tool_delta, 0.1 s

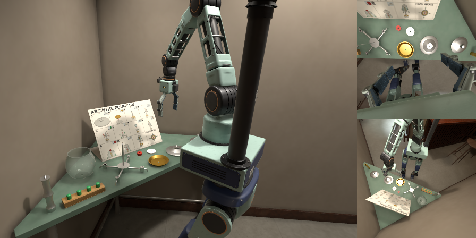R -38 382 1115, 0 100 0, 51 0 86, 138. Base. Camera 658, 2 35 94, 100 -5 0

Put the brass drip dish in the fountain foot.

R498481546500500491500 B500500500
